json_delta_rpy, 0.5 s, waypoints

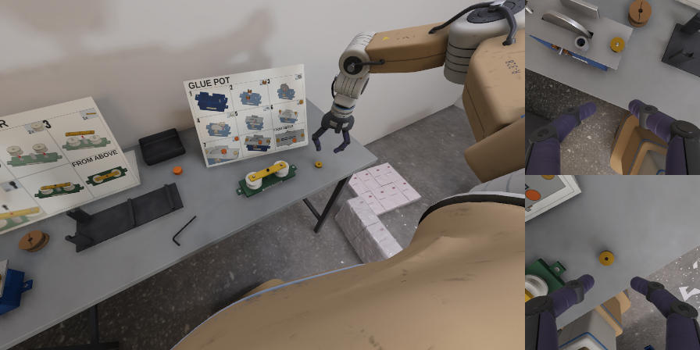R 408 -471 940, 0 0 -100, -61 -79 0, 41, tips 0 -29 146, 0 29 146. L 350 431 1021, 32 14 -94, 41 -91 0, 36, tips 0 27 146, 0 -26 146. Base. Head -29 53. Camera 82 -35 1442, 53 -29 -80, -48 -88 0

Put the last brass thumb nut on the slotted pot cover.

{"right": {"position": {"x": 9.7, "y": 6.6, "z": -62.5}, "rotation": {"roll": 0.0, "pitch": -0.4, "yaw": 0.0}, "thumb": {"thumb_x": 0.0, "thumb_y": 0.6, "thumb_z": -0.7}, "index": {"index_x": 0.0, "index_y": -0.5, "index_z": 0.1}}, "left": {"position": {"x": -0.3, "y": -0.2, "z": 0.1}, "rotation": {"roll": 0.0, "pitch": -0.1, "yaw": 0.0}, "index": {"index_x": 0.0, "index_y": -0.1, "index_z": -0.1}}, "base": {"forward": 0.1, "left": 0.0, "turn_left": 0.0}}
